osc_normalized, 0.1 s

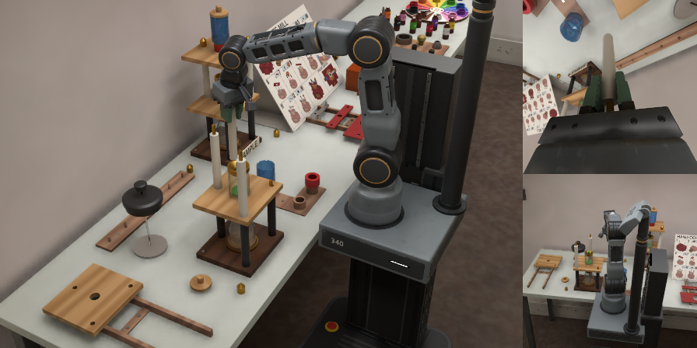R 132 -395 1150, -6 -17 -98, 94 -34 0, 21. Base. Camera 1388 480 2006, -70 -44 -57, -51 86 -3

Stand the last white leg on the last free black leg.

[0.040, 0.133, 0.048, 0.004, 0.004, -0.056, 1.00, 0.000, 0.000, 0.000]
